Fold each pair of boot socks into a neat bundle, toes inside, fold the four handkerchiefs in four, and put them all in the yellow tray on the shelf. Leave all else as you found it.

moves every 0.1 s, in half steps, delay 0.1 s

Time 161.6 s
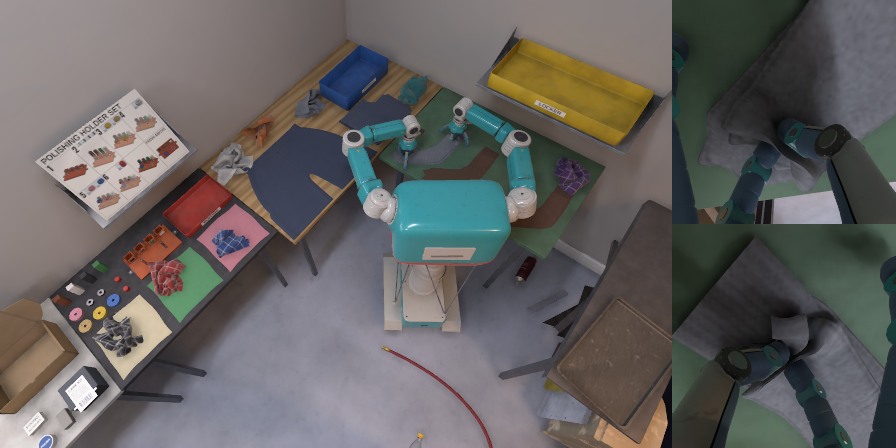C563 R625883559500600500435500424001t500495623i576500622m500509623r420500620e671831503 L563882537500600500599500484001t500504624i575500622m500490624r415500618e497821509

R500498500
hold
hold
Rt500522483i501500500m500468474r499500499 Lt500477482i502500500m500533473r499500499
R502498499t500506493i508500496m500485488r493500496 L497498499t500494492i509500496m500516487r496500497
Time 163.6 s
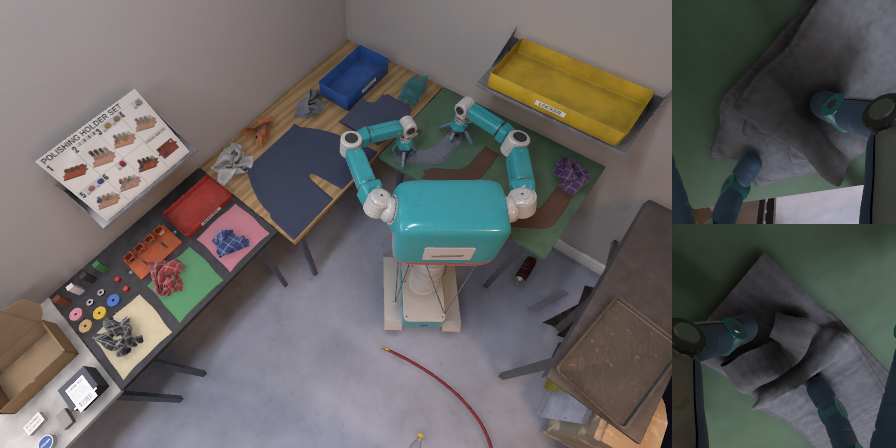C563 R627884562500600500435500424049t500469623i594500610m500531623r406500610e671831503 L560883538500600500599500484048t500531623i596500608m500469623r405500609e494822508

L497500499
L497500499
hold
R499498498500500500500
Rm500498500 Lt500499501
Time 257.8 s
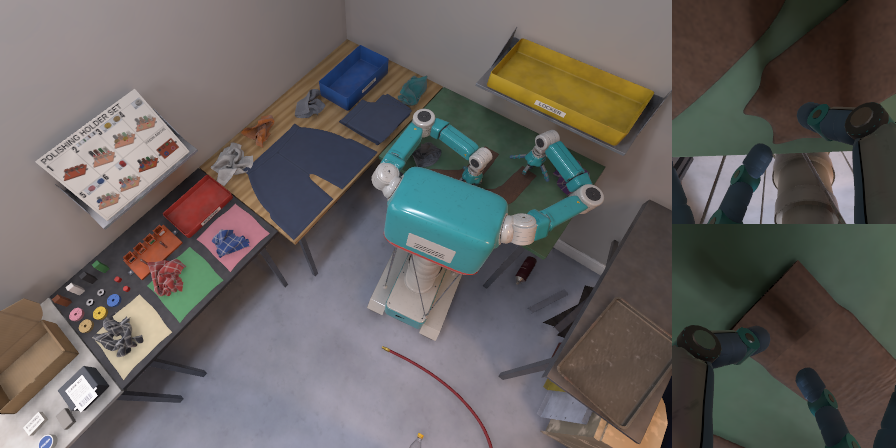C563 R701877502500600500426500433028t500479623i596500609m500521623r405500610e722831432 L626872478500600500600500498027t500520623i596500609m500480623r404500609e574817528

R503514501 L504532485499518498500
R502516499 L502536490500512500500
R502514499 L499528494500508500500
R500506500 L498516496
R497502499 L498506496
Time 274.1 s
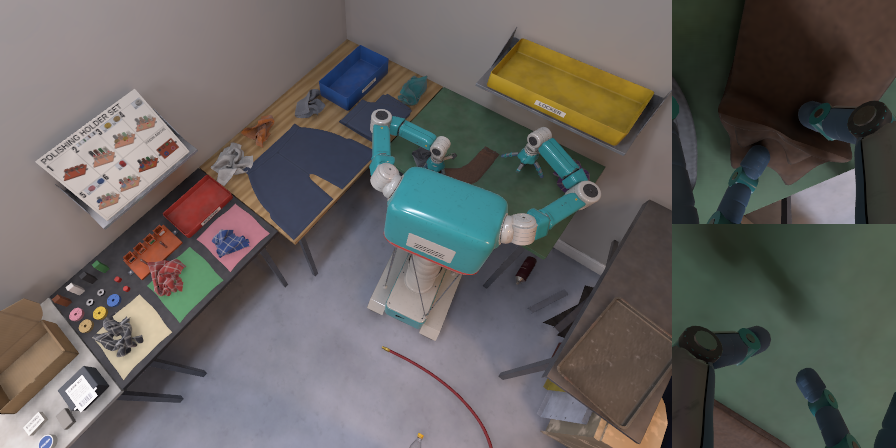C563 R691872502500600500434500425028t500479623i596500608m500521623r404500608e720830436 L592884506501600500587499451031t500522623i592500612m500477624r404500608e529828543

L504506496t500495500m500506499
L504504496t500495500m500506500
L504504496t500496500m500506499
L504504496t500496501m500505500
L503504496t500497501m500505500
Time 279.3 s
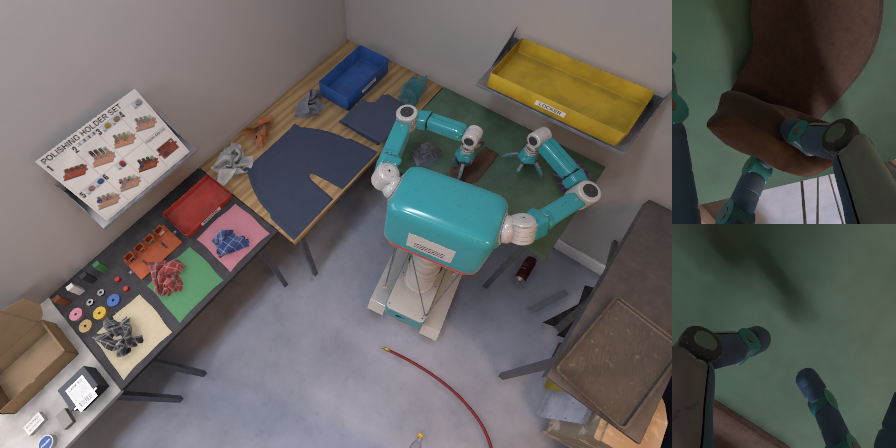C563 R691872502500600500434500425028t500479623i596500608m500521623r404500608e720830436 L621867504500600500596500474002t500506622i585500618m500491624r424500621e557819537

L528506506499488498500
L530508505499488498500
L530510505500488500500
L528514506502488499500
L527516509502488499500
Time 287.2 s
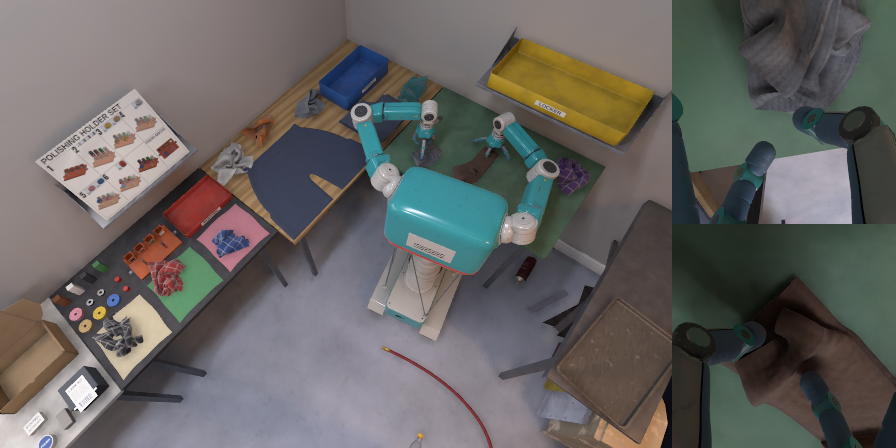C563 R665882534500600500434500425036t500475623i596500608m500524623r404500608e691834466 L579859535500600501599500484021t500517623i590500614m500483623r406500610e508815540

hold
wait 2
R499498498
R499502498
R499506498
R499506498
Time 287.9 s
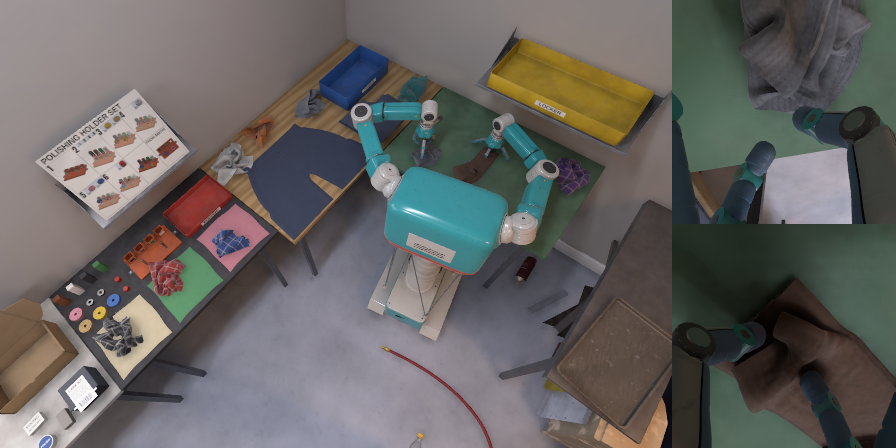C563 R665884534500600500434500425036t500475623i596500608m500524623r404500608e691834466 L579859535500600501599500484021t500517623i590500614m500483623r406500610e508815540

R499506498
R500508500
Rm500502501
hold
hold
R501506497502500499500m500503502
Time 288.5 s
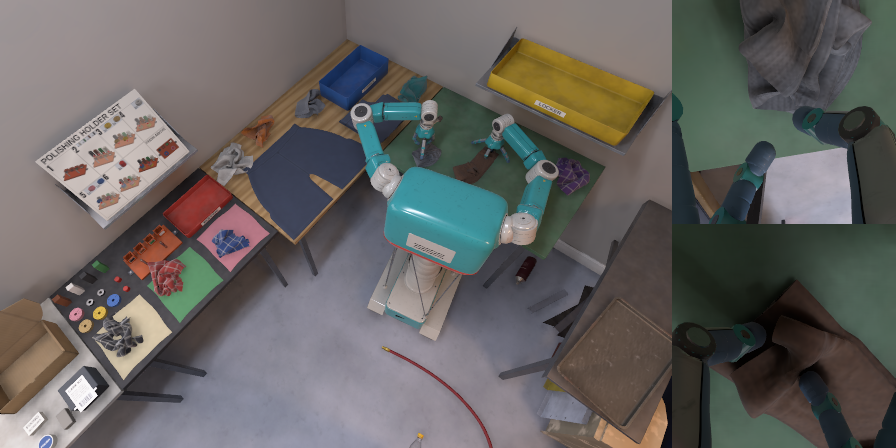C563 R665884534500600500434499425034t500476623i596500608m500523622r404500608e690835466 L579859535500600501599500484021t500517623i590500614m500483623r406500610e508815540

hold
hold
Rt500503501m500499502
R498506496t500504500m500498501
R497506495t500505500m500497501
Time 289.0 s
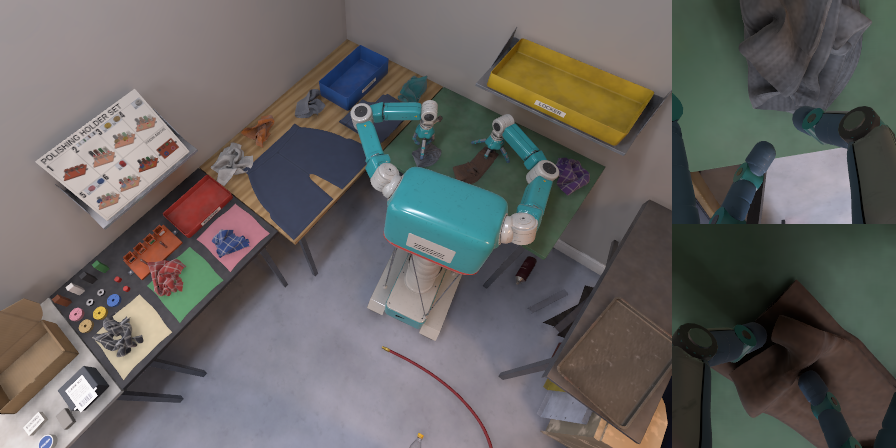C563 R665884533500600500434500425032t500477623i596500608m500522622r404500608e691835466 L579859535500600501599500484021t500517623i590500614m500483623r406500610e508815540

R496506493t500505500m500497501
R496506493t500505500m500497501
R496506493t500505500m500498501
R496506493t500505500m500498501
R496506493t500505500m500498501
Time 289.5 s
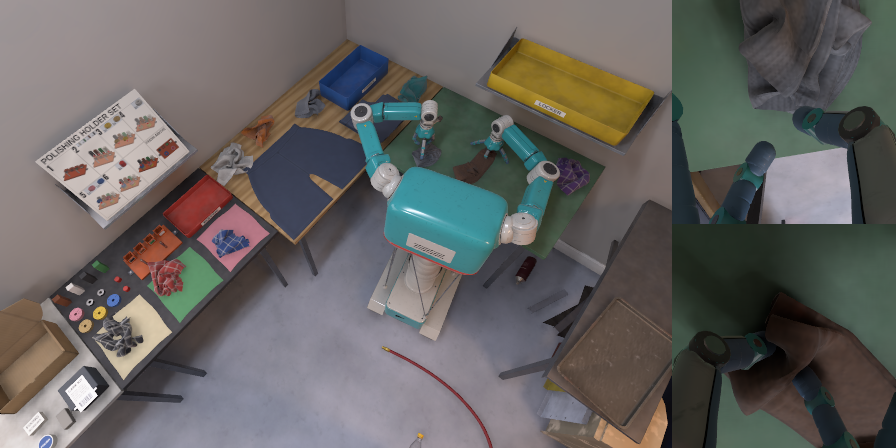C563 R664884532500600501434500425017t500485623i596500608m500516622r404500608e692836465 L579859535500600501599500484021t500517623i590500614m500483623r406500610e508815540

R496506493t500505500
R496506493t500505500m500498501
R496506493t500505500m500498502
R496508493t500505500
R496508493t500499500m500498501
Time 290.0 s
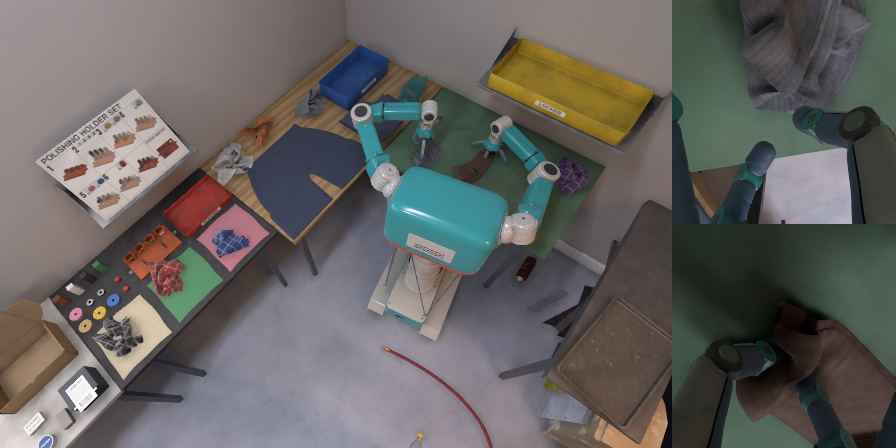C563 R663884531500600501434501425007t500491624i596500608m500511622r404500608e692836465 L579859535500600501599500484021t500517623i590500614m500483623r406500610e508815540

R498508492t500499499m500497501
Rm500496501
Rm500497501
Rt500506497m500495497
Rt500516491i498500502m500483488r504500503
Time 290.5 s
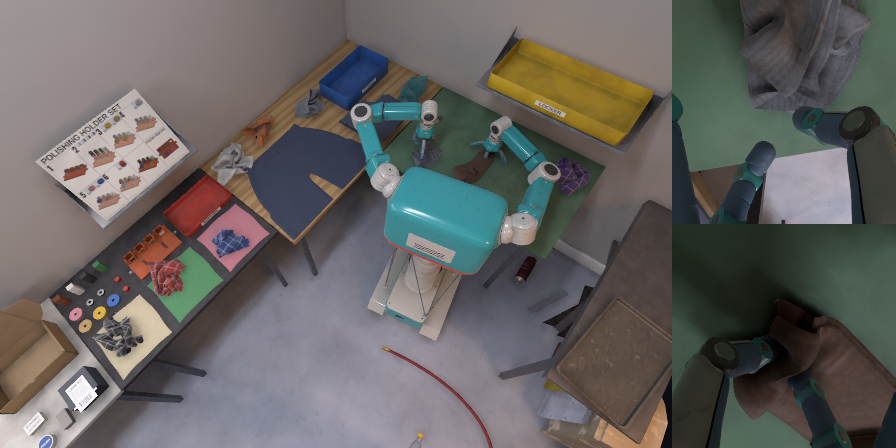C563 R662884530500600501434501425005t500488624i596500608m500507623r404500608e693836464 L579859535500600501599500484021t500517623i590500614m500483623r406500610e508815540

Rt500524484i496500503m500473477r505500504
R501506497t500525482i495500504m500470474r505500504
Ri495500504r505500504
Ri495500504r505500504
Ri495500504r506500504
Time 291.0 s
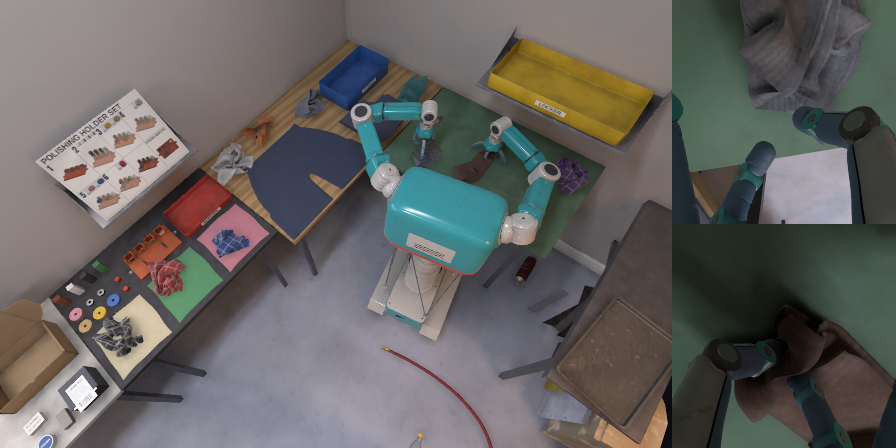C563 R662884531500600501434501425001t500491622i591500613m500506621r410500613e693836464 L579859535500600501599500484021t500517623i590500614m500483623r406500610e508815540

Ri494500504r506500504
R499498498500500500500i494500504r506500504
Ri494500503r506500503
R501496497498500501500i494500503r506500503
R500488496i494500503r506500503
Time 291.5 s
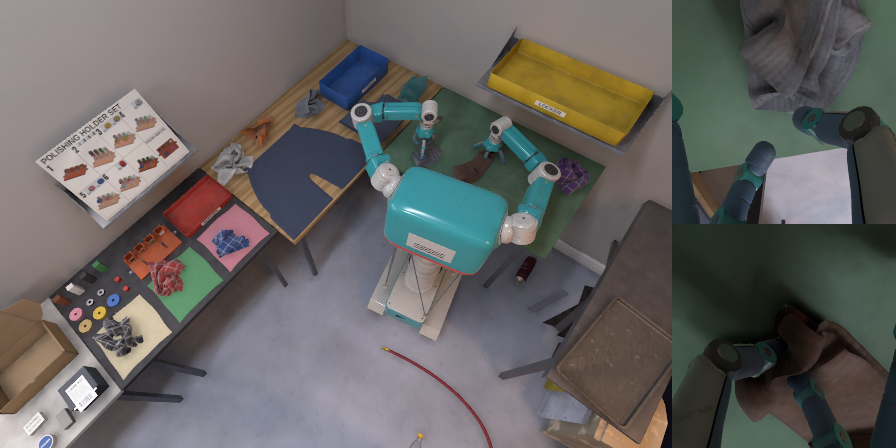C563 R662884531500600501434501425001t500492622i582500618m500506621r419500619e693836464 L579859535500600501599500484021t500517623i590500614m500483623r406500610e508815540

R498478496
R496468496i496500502r504500502
R494462492499500498500r502500501
R491462487503500496500
R485464483506502495500
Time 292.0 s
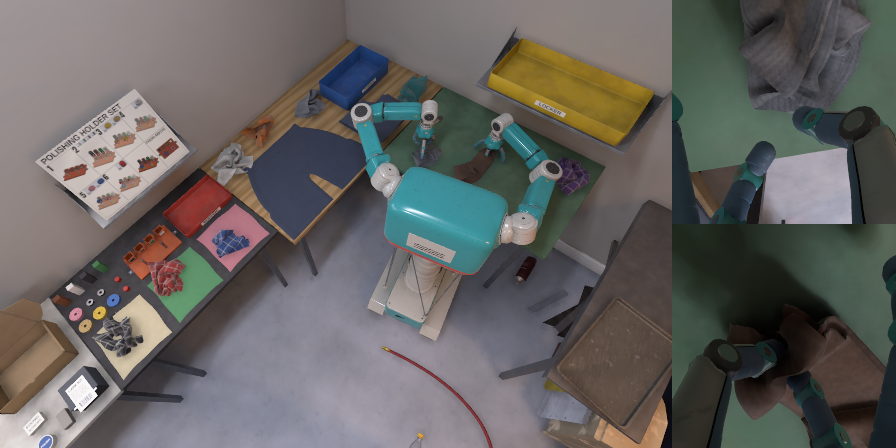C563 R661878529500600500434500425001t500492622i576500621m500506621r424500622e693833465 L579859535500600501599500484021t500517623i590500614m500483623r406500610e508815540

R482468478506504495500
R478470473506504495500
R475472472507504492500
R475474472509506491500e509478496
R475478472509508491500e506468499
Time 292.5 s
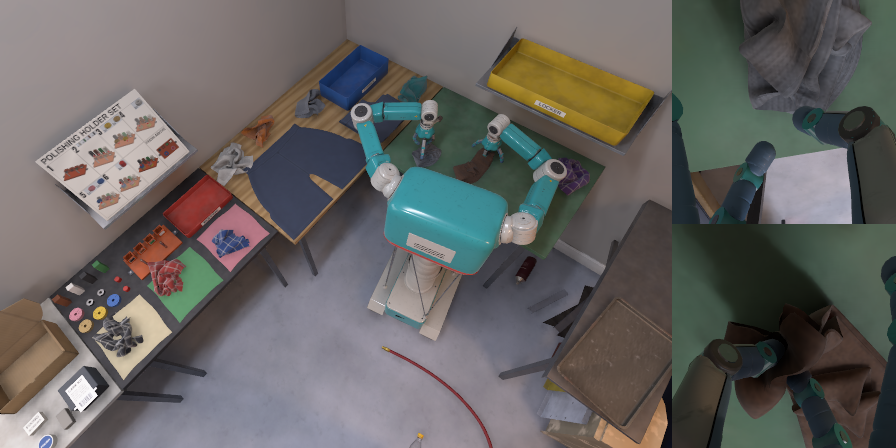C563 R657871524506600506432508427001t500492622i576500621m500506621r424500622e696830463 L579859535500600501599500484021t500517623i590500614m500483623r406500610e508815540

R475482472509510491500e503470501
R473484473511512490500e499472503
R473486473511512490500e494468505
R476488474507510492500e492474506
R480490479505508493500
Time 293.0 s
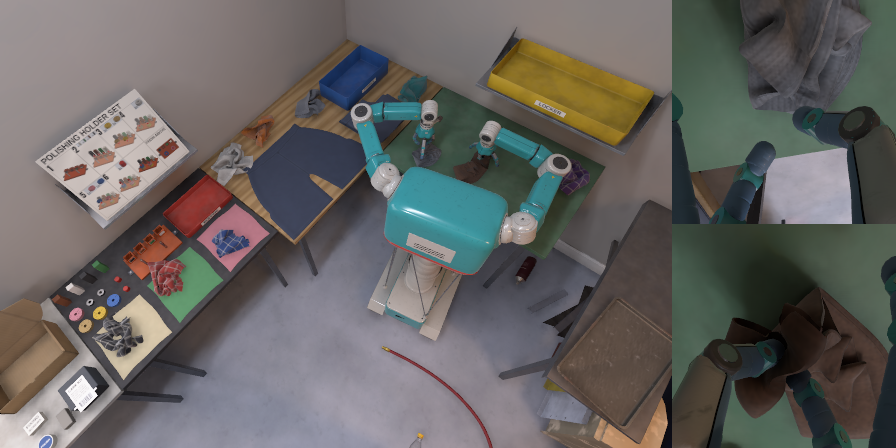C563 R649866517517597515427523436001t500491622i576500621m500506621r424500622e696822463 L579859535500600501599500484021t500517623i590500614m500483623r406500610e508815540

R486496485504504496500
R489496492503502496500
Rm500471475
hold
hold
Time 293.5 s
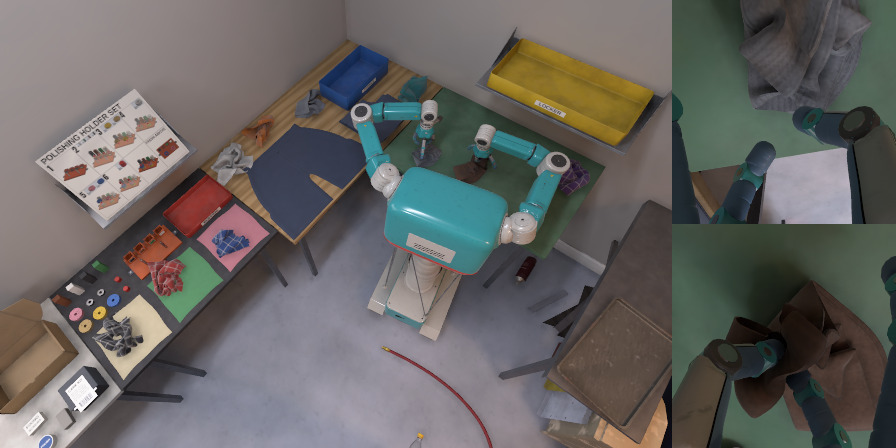C563 R647866514521596516426527439001t500491622i576500621m500506621r424500622e695820465 L579859535500600501599500484021t500517623i590500614m500483623r406500610e508815540

hold
R496496496502502499500
R494498492503502496500e496488502
R487500488506502495500e491478504
R484500486507504492500e489476505
R478502482510506488500e479486513
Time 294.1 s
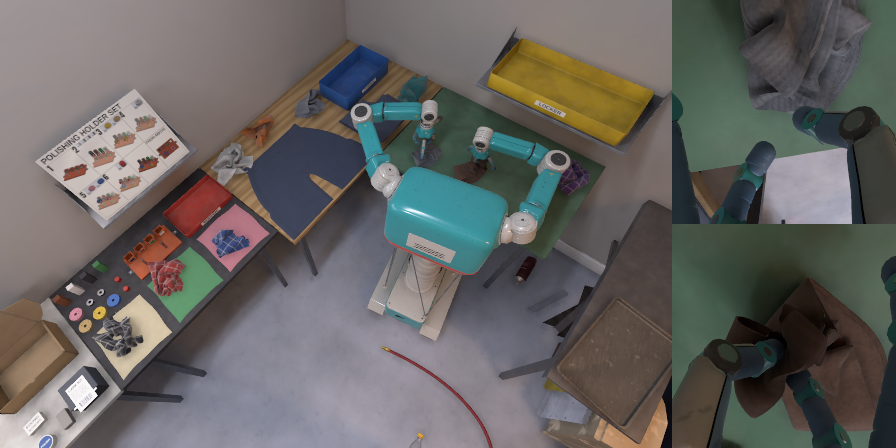C563 R645866513524595519425531441001t500491622i576500621m500506621r424500622e694818465 L579859535500600501599500484021t500517623i590500614m500483623r406500610e508815540

R472506480512508487500e471480514
R471510479512508485500e468472516
R470508477512506485500e462464517
R470518477511506486500e455472518
R471512483511506486500e454478519
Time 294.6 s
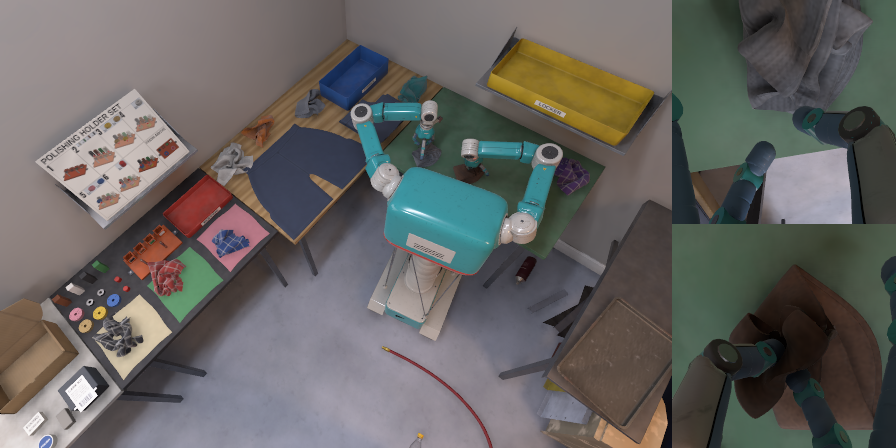C563 R638869508538589527427546450001t500491622i576500621m500506621r424500622e686811469 L579859535500600500599500484021t500517623i590500614m500483623r406500610e508815540

R472520480509506487500e447488520
R474522484507506487500e448484517
R479524488504506491500e458496514
R484524490503504496500e470510511
R488524490502504499500
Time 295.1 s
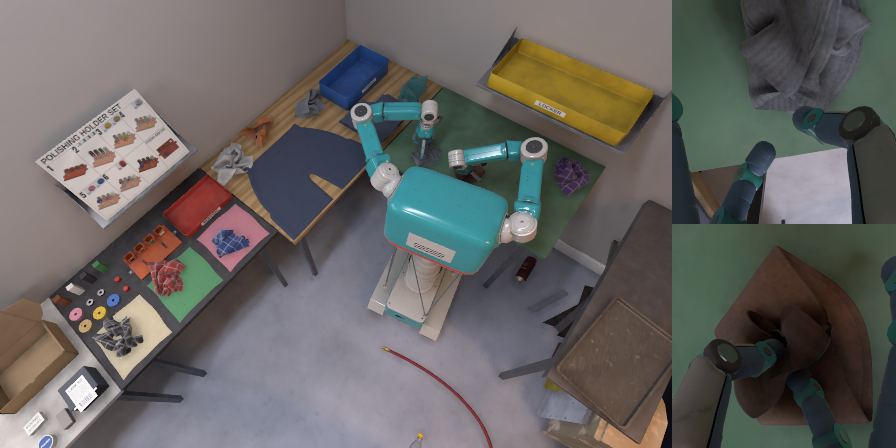C563 R632875504549582530430557457001t500491622i576500621m500505621r424500622e674807473 L579859535500600501599500484021t500517623i590500614m500483623r406500610e508814540

R492518493
R494510496
R496508496
hold
hold
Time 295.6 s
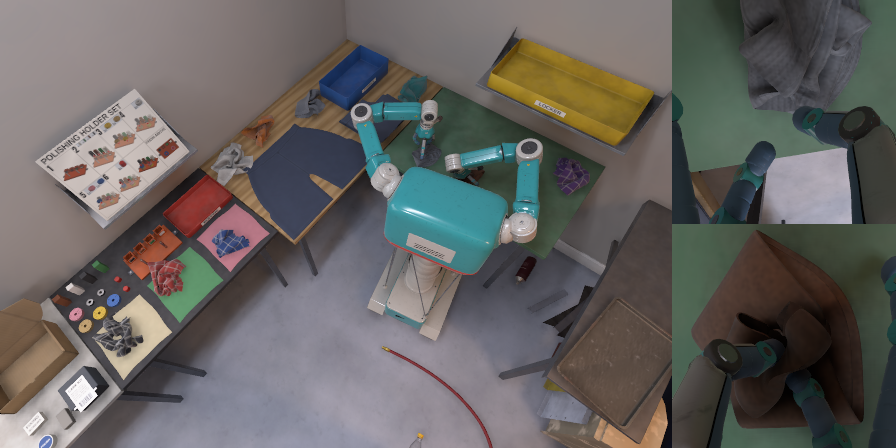C563 R630879503549582530429557458001t500491622i576500621m500505621r424500622e671810475 L579859535500600501599500484021t500517623i590500614m500483623r406500610e508815540

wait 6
R500496500t500523484m500472477
R500494500t500515490i507500497m500482487r493500497
R499492498t500501497i514500492m500500498r486500492
R496492497t500493500i516500490m500511502r485500490
R494492496t500492501i513500491m500512503r486500490
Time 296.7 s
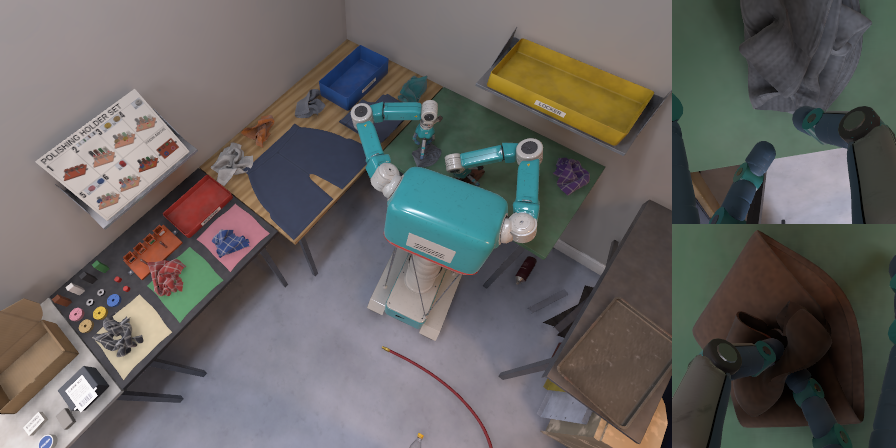C563 R630879503549582530429557458002t500491622i582500619m500506620r418500619e671810475 L579859535500600501599500484021t500517623i590500614m500483623r406500610e508815540

R492490493t500492501i509500493m500512503
R488488490t500497501m500505502r495500496
R484486490m500501500e479484502
R481484489t500501500m500498499e478472500
R480480488m500499500r499500499e479470499
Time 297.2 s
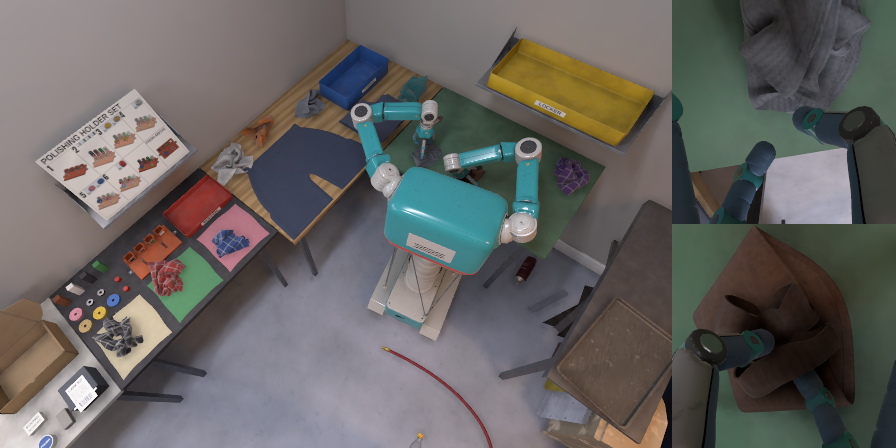C563 R627876502549582530430557458022t500482623i595500609m500518623r405500609e668808475 L580859535500600501599500484021t500517623i590500614m500483623r406500610e508815540

R482476487r498500498e479478499
R483474488
R490482494
hold
hold
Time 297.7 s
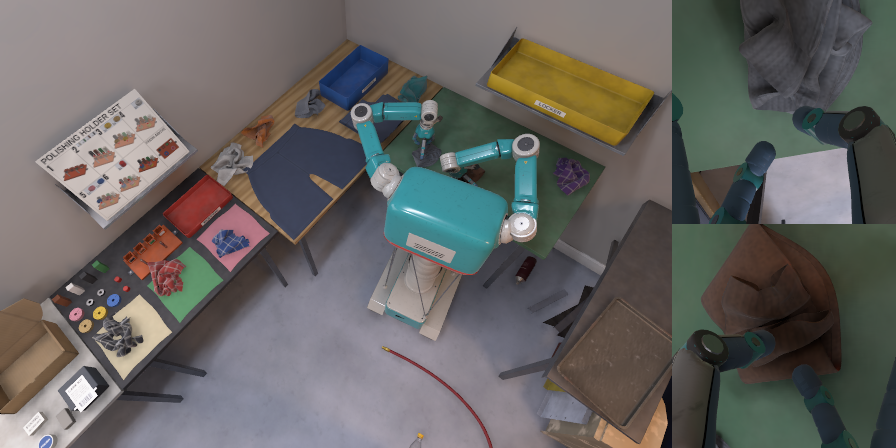C563 R623871499549582530429557458021t500483623i595500610m500517623r405500610e664802475 L579859535500600501599500484021t500517623i590500614m500483623r406500610e508815540

hold
R503494496498502501500
R506490495497502504500
R512484492494500510500
R517478489490498516500
R526472485487500522500
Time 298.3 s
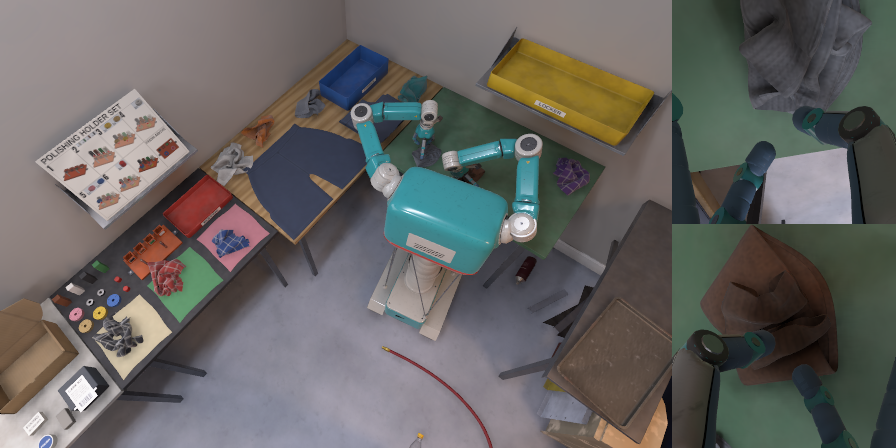C563 R624870498546584527427554457021t500483623i595500610m500517623r405500610e668801474 L579859535500600501599500484021t500517623i590500614m500483623r406500610e508815540

R533472481484500526500
R538478478482500527500
R542484477484500526500
R546488477486500525500
R550492475485500523500
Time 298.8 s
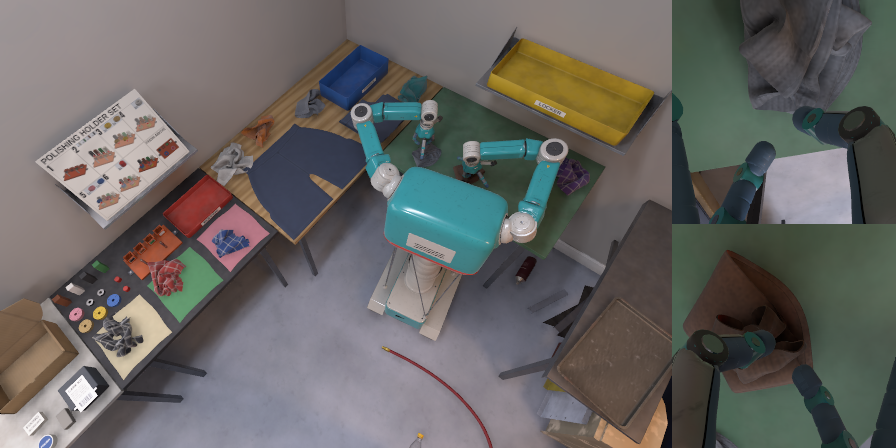C563 R633864493525596515418529451021t500483623i595500610m500517623r405500610e689802465 L579859535500600500599500484021t500517623i590500614m500483623r406500610e508815540

R553494476486502521500
R554494477488502520500
R547494478489500519500
R540496482491500513500
R526498489494500510500
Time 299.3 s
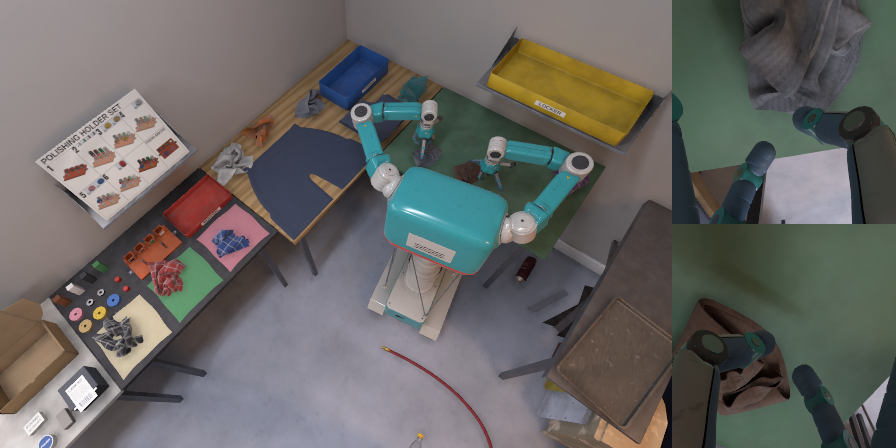C563 R647863487505600503414506449021t500483623i595500610m500517623r405500610e708806451 L579859535500600500599500484021t500517623i590500614m500483623r406500610e508815540

R514498493
R507496496498500501500
hold
R499498498500500500500
hold
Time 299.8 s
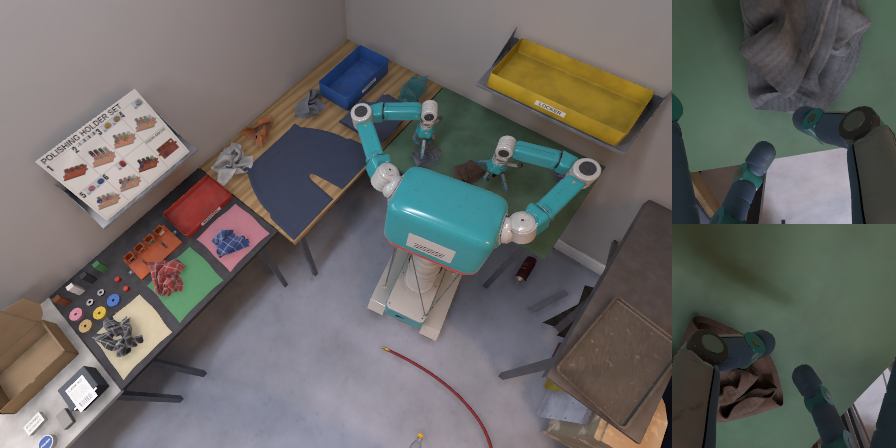C563 R651863485501600500414500449021t500483623i595500610m500517623r405500610e712808447 L579859535500600501599500484021t500517623i590500614m500483623r406500610e508815540

hold
R498498501500502500500
R498498505500506500500
R498498510500512500500
R496498515500518500500
R496498520500526500500
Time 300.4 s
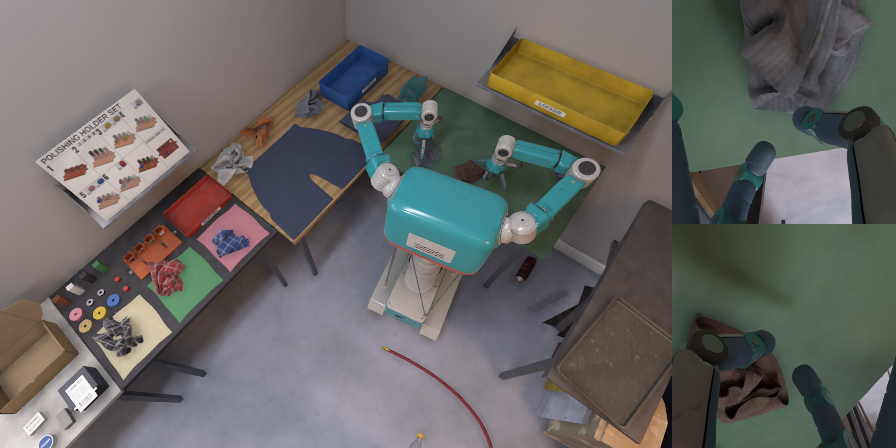C563 R651863487500600500412500453021t500483623i595500610m500517623r405500610e711808447 L579859535500600501599500484021t500517623i590500614m500483623r406500610e508815540

R496498524500530500500
R495498525500532500500
R493500526502534499500e488492513
R495500525502534499500
R494500523500534500500
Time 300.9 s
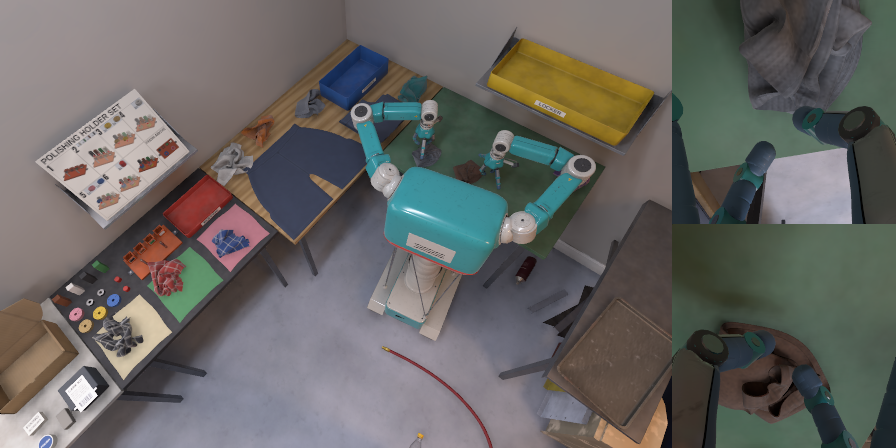C563 R650864493500600499403500476021t500483623i595500610m500517623r405500610e708807451 L579859535500600501599500484021t500517623i590500614m500483623r406500610e508815540

R493502521500534500500
R493500521502532499500
R495500521503532501500
R494500519501534502500
R494502519500534500500
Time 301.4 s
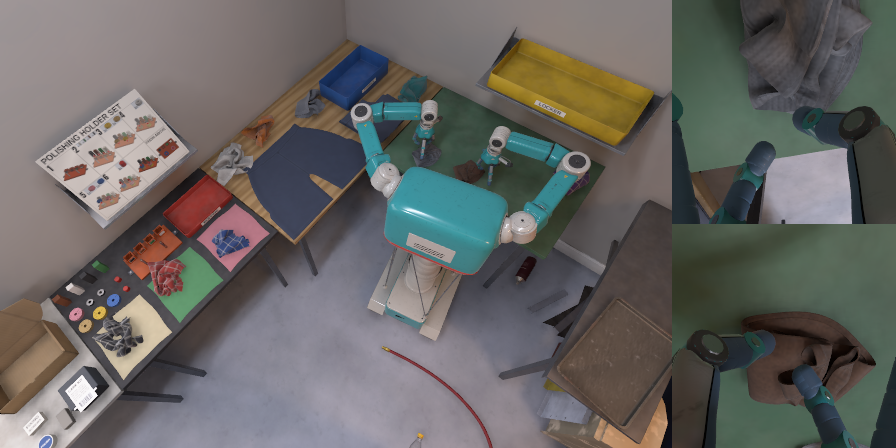C563 R648864499500600500400500507021t500483623i595500610m500517623r405500610e705807455 L579859535500600501599500484021t500517623i590500614m500483623r406500610e508815540

R494502519500534500500
R495502516500532500500
R496500513500532500500
R494500514502534499500
R494502514502534499500
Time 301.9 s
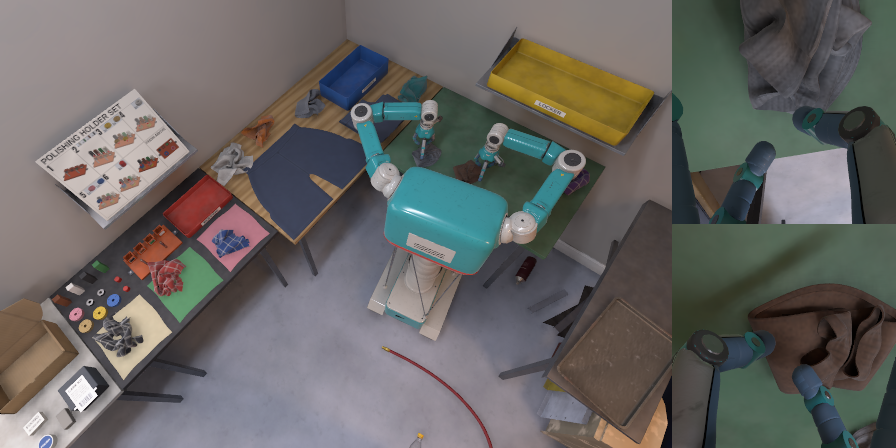C563 R647866505500600500409500540021t500483623i595500610m500517623r405500610e702808457 L579859535500600501599500484021t500517623i590500614m500483623r406500610e508815540

R495504512500534500500e490496507
R495504512500534500500
R493502513500532500500
R495502512500532500500
R496504509502534499500
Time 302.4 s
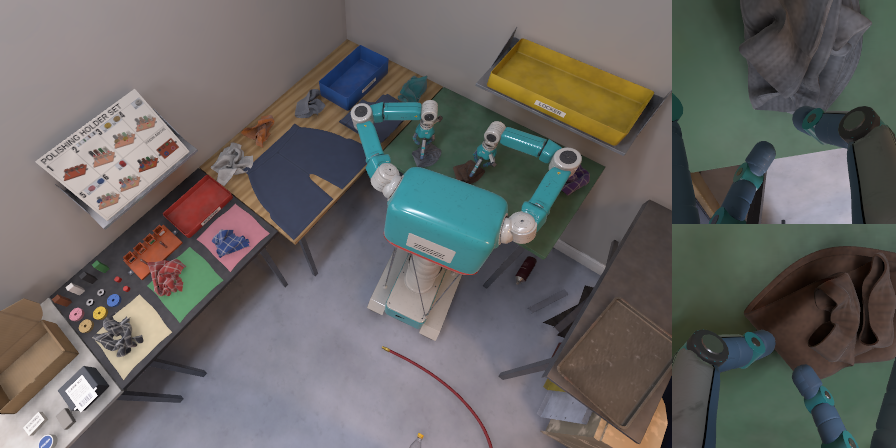C563 R645867509500600500426500567021t500483623i595500610m500517623r405500610e699808460 L579859535500600501599500484021t500517623i590500614m500483623r406500610e508815540

R496506509502534499500
R493506508500534500500
R492508506500532500500
R490512503500524500500
R490516498500514500500
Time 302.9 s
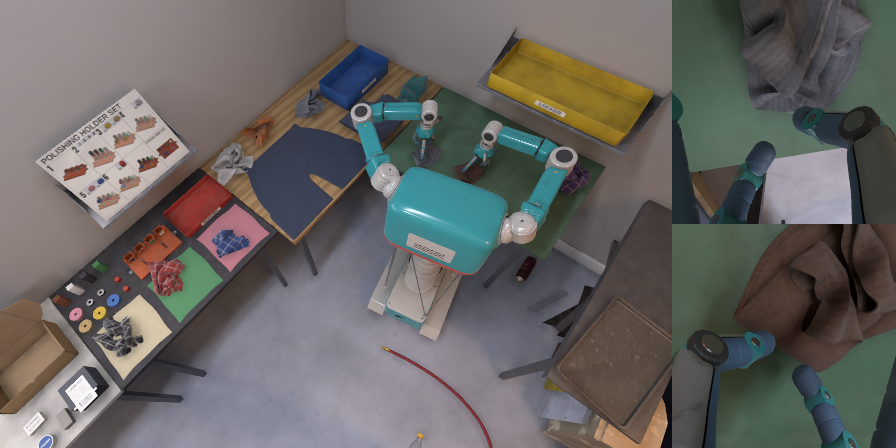C563 R644870511500600500450500587021t500483623i595500610m500517623r405500610e697809462 L579859535500600501599500484021t500517623i590500614m500483623r406500610e508815540

R485518492500508500500
R480518488500506500500
R478512487
R475508486e490496507
R474504484
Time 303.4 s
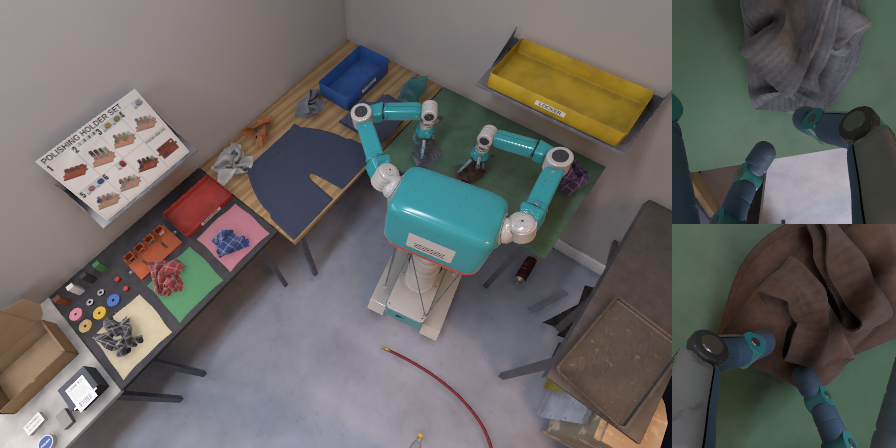C563 R640874510500600500458500591021t500483623i595500610m500517623r405500610e695811464 L579859535500600501599500484021t500517623i590500614m500483623r406500610e508815540

R473504487
R473504487
R475506486
R475506486
R476508488
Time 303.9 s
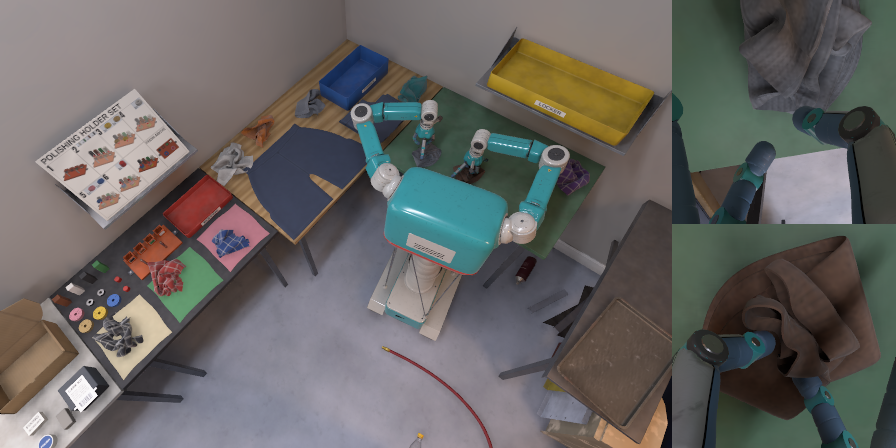C563 R633877506500600500458500591021t500483623i595500610m500517623r405500610e692811466 L579859535500600501599500484021t500517623i590500614m500483623r406500610e508815540

R476508488
R476508488
R479506490
R485504492
R488502495
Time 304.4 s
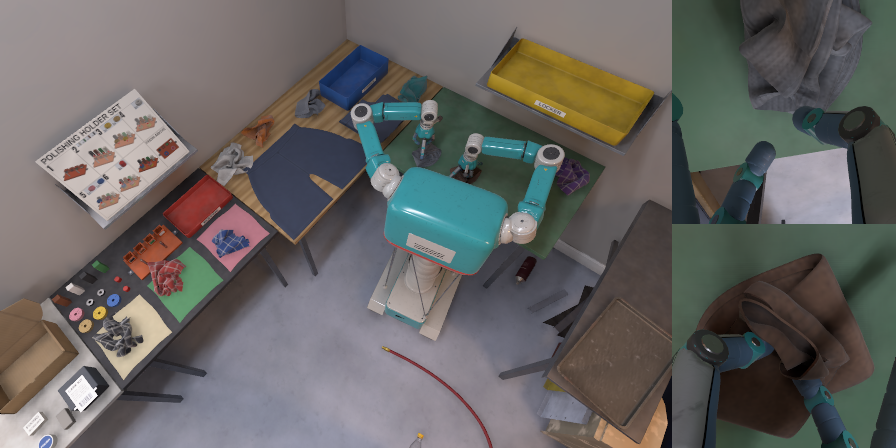C563 R627879504500600500458500591020t500483623i595500610m500517623r405500610e688812468 L579859535500600501599500484021t500517623i590500614m500483623r406500610e508815540

R493502495
R496500497
hold
hold
hold
R499494498m500500499
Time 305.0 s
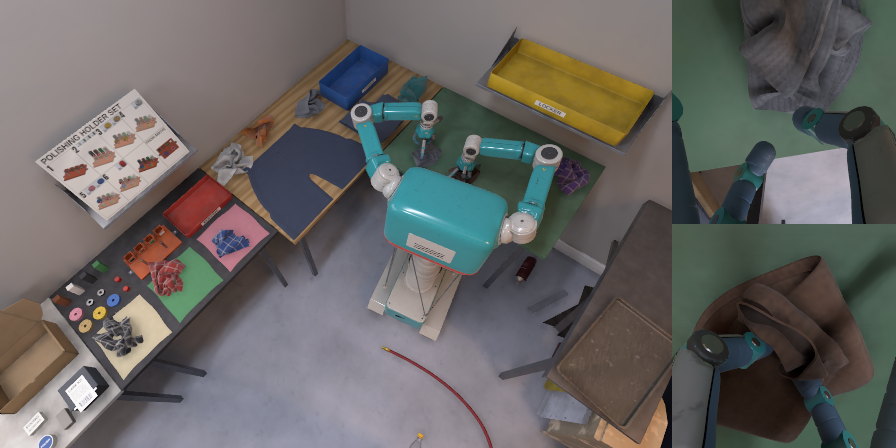C563 R625880503500600500458500591020t500483623i595500610m500517623r405500610e687813469 L579859535500600501599500484021t500517623i590500614m500483623r406500610e508815540

R498492496
R496486496503500501500
R494484496
R488484495
R482490491m500500501
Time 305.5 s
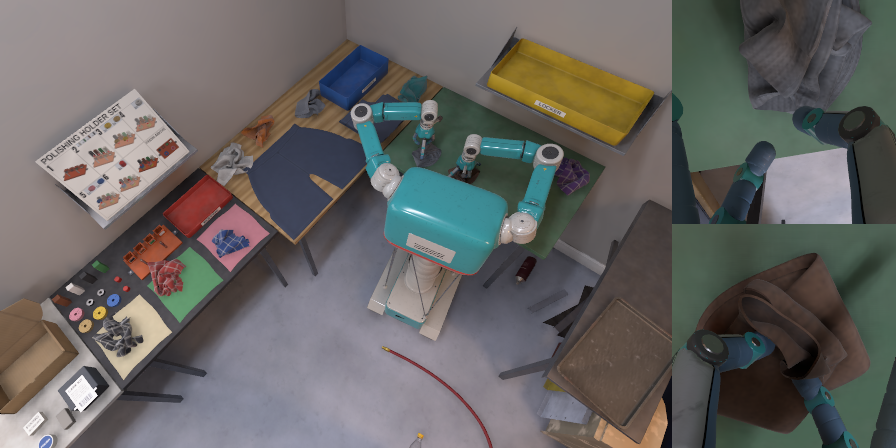C563 R624878503499600501458499591020t500483623i595500610m500517622r405500610e688812468 L579859535500600501599500484021t500517623i590500614m500483623r406500610e508815540

R479494488
R478498487
R479506488
R482512491
R487514493
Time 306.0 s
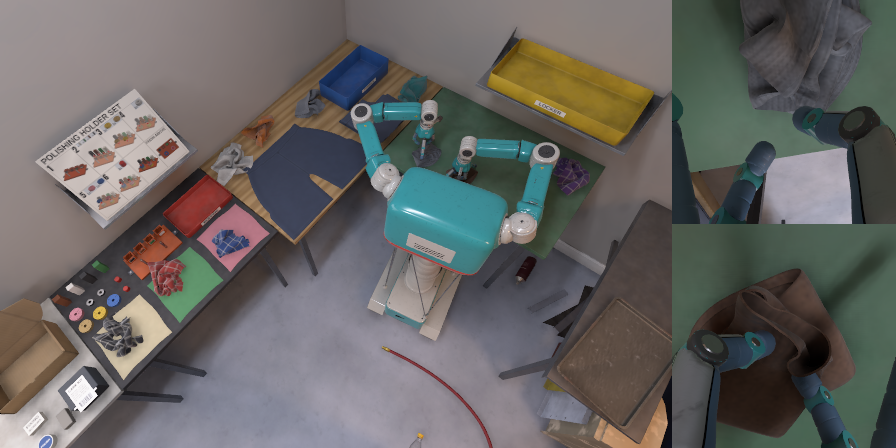C563 R619878500500600501458499591020t500483623i595500610m500517623r405500610e684811470 L579859535500600501599500484021t500517623i590500614m500483623r406500610e508815540

R493514495
R496510497
R497506499
R499502498
Rm500501500
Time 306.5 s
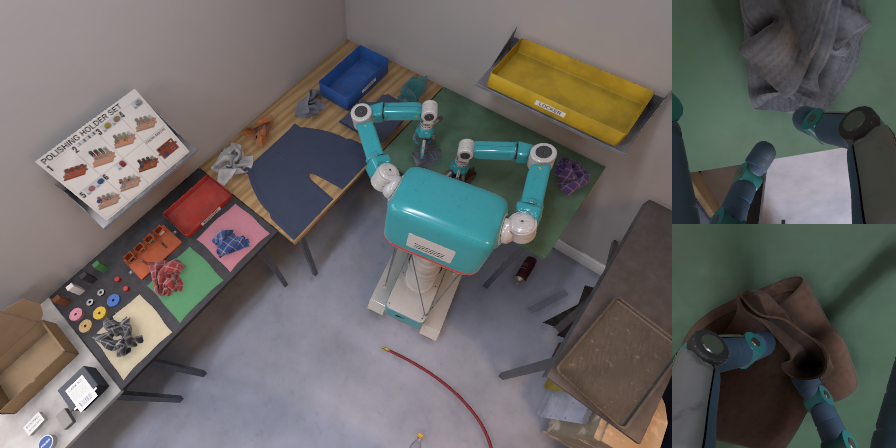C563 R617881499500600501458499591019t500483623i595500610m500516623r405500610e683813471 L579859535500600501599500484021t500517623i590500614m500483623r406500610e508815540

hold
hold
Rm500502501
R499502498
hold
R499502498
Rt500500501
R499502498m500502502
Rm500503502
R499504498
hold
hold
hold
Rt500499500m500504502
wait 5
Rm500505502
hold
Rt500500499
R499498498
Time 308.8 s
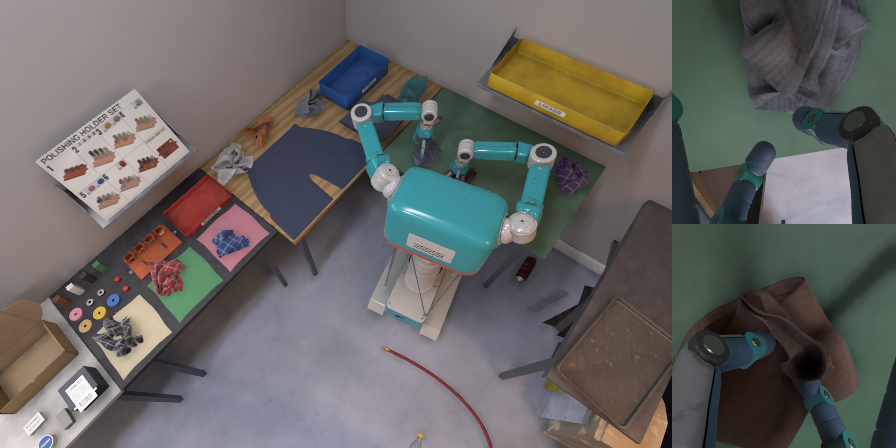C563 R617881499500600501458499591019t500483623i595500610m500516623r405500610e683814471 L579859535500600501599500484021t500517623i590500614m500483623r406500610e508815540

R499494498
R499492498m500505502
R499480498t500499501
R499464498499500498500
R502448499t500500501m500502501
